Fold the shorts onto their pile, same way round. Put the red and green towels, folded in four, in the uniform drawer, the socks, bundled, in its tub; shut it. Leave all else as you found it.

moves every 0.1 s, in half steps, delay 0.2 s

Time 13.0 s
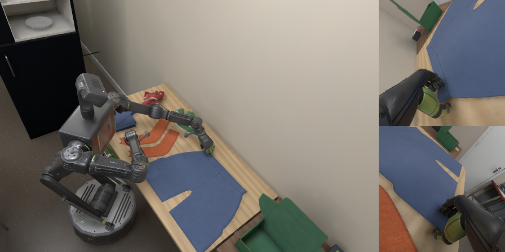C546 R474845482500600500563500423044t515518624i521576625m504576625r488577622l473579609e473783431 L574845523519597514440500580044t515483625i521424625m504424625r488423622l473421609e484806566

R496506498m500500501 L500504500
hold
hold
Rt500505500i500496501m500496501r500495500l500495500 Lt500494500i500504501m500504501r500505500l500505500
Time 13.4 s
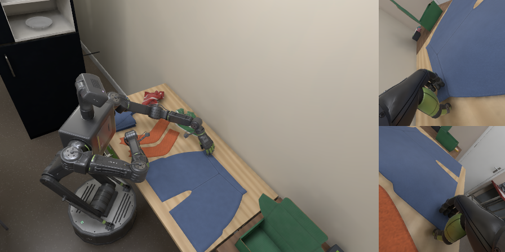C546 R474846482501600500563499423044t515518624i521576625m504576625r488577622l473579609e473783431 L574846523519597514440500580044t515483625i521424625m504424625r488423622l473421609e484806566

R498504499i500496500
Rt500505500i500495500m500495500r500495500 Li500505500m500505500r500505500l500505500
Rt500504500i500494500m500495500r500495500l500495500 Lt500495500i500507500m500506500r500505500l500505500
Rt500504500m500495500r500495500l500495500 Lt500495500i500507500m500506500r500505500l500505500
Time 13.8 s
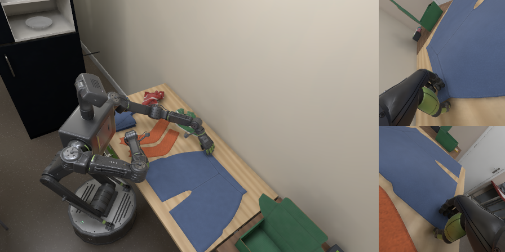C546 R474845482501600499563499423037t515521624i521573625m504574625r488573622l473574609e473783431 L574846523519597514440500580036t515478625i521426626m504427626r488427622l473425609e484806566

Rt500504500i500495500m500495500r500495500l500495500 Lt500495500i500507500m500505500r500505500l500505500
Rt500504500i500494500m500495500r500495500l500495500 Lt500495499i500508499m500506499r500505500l500505500
R496504500t500504500i500494500m500495500r500495500l500495500 Lt500495500i500509499m500506500r500505500l500505500
Rt500504500i500494500m500495500r500495500l500495500 L496506503t500495500i500508499m500505500r500505500l500505500
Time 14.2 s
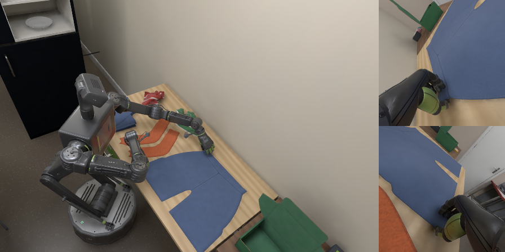C546 R474845482501600499563499423029t515526624i521569626m504570625r488567622l473569609e473783431 L574846523520597514440501580026t515473625i521431626m504433626r488433622l473431609e484806566

Rt500505500i500493500m500495500r500495500l500495500 Li500507499m500505500r500505500l500505500
Ri500493499m500495500r500495500l500495500 Lt499495500i500501500m500505500r500505500l500505500
Rt500505500i500492499m500494500r500495500l500495500 Lt499494500m500505500r500505500l500505500
Rt500505500i500492499m500494500r500494500l500495500 L498506504t500494500m500505500r500505500l500505500
